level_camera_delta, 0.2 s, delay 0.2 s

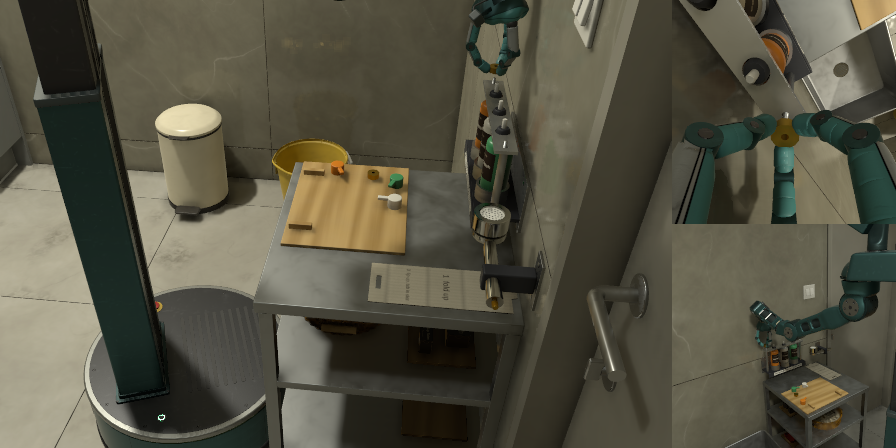R 310 517 1193, 9 100 -1, -38 4 92, 18, tips 0 -16 152, 15 8 152, -16 9 152. Base. Camera 773, 1 60 80, 100 -1 0

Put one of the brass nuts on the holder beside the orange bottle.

R501516499499500501485t500515492i481489488m519489489
